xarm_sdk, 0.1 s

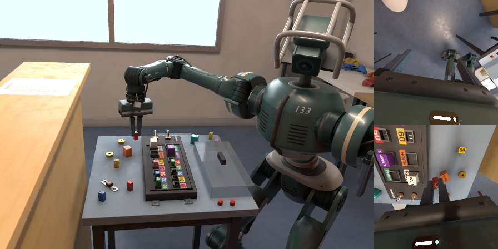R 438 -390 105, 0 0 -100, 96 -29 0, 13. L 391 408 261, 0 0 -100, 0 -100 0, 110. Base. Camera 1020 497 620, -62 -66 -41, -75 66 6
right.set_servo_cartesian([437.9, -389.7, 105.3, 179.9, 0.2, 73.3])
right.set_gripper_position(98)
left.set_servo_cartesian([391.5, 407.8, 261.3, -180.0, 0.0, 0.0])
left.set_gripper_position(850)
base.move(0.0, 0.0, 0.0)

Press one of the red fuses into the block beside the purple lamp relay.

right.set_servo_cartesian([419.4, -343.2, 111.3, 180.1, -0.4, 68.8])
right.set_gripper_position(0)
left.set_servo_cartesian([391.6, 407.9, 261.3, -180.0, 0.0, 0.0])
